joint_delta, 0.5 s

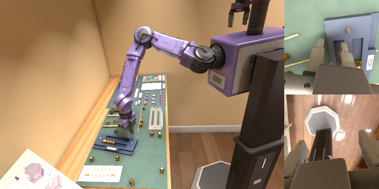R joints 152 50 65 110 -1 -127 101, 377 -195 498, 0 0 -100, 0 -100 0, 94. L joints 121 38 -61 109 86 -44 97, 135 621 72, 0 0 -100, -62 78 0, 28. Torso joints 828. Base. Camera -594 673 729, 85 -17 -50, -26 -96 -11

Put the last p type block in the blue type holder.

R499500500500499501500500 L553426573714711610013500 B500500500
